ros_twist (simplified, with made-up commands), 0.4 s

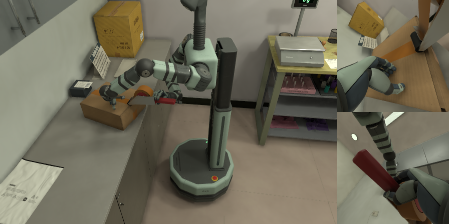R 300 147 988, 43 90 0, 18 -9 98, 15, tips 12 24 104, 18 52 105, 4 53 105, -11 55 102. L 568 101 937, 1 0 -100, -10 100 0, 39, tips 13 -14 104, 18 -65 105, 3 -66 105, -10 -66 102. Base. Camera 247 1331 1895, 0 -77 -64, -100 4 -4

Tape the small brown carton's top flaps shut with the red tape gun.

right_twist: {linear: {x: -0.010, y: 0.019, z: -0.131}, angular: {x: -0.31, y: -0.64, z: -0.07}}
right_gripper: {position: 0.001}
right_thumb: {thumb_x: 0.000, thumb_y: 0.000, thumb_z: 0.000}
right_index: {index_x: 0.000, index_y: 0.000, index_z: 0.000}
right_middle: {middle_x: 0.000, middle_y: 0.000, middle_z: 0.000}
right_ring: {ring_x: 0.000, ring_y: 0.000, ring_z: 0.000}
left_twist: {linear: {x: 0.000, y: 0.000, z: 0.000}, angular: {x: 0.00, y: 0.00, z: 0.00}}
left_gripper: {position: 0.044}
left_thumb: {thumb_x: -0.002, thumb_y: 0.003, thumb_z: 0.001}
left_index: {index_x: 0.000, index_y: 0.000, index_z: 0.000}
left_middle: {middle_x: 0.000, middle_y: -0.002, middle_z: 0.002}
left_ring: {ring_x: 0.000, ring_y: 0.000, ring_z: 0.000}
cmd_vel: {linear: {x: 0.000, y: 0.000}, angular: {z: 0.000}}
